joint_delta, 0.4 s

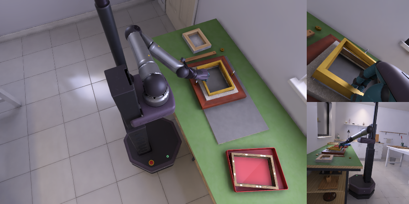R joints -89 88 -56 135 -6 -40 99, 434 112 895, 27 1 -96, 96 -13 26, 5, tips 15 37 124, 24 57 126, 7 58 125, -10 43 56, -22 42 51. Torso joints 782. Base. Camera -83 -459 1989, 12 43 -90, 94 -35 -4

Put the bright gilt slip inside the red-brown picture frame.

R492500507495496527495495t511552460i491466479m497471480r500500500l501500500 B500500500
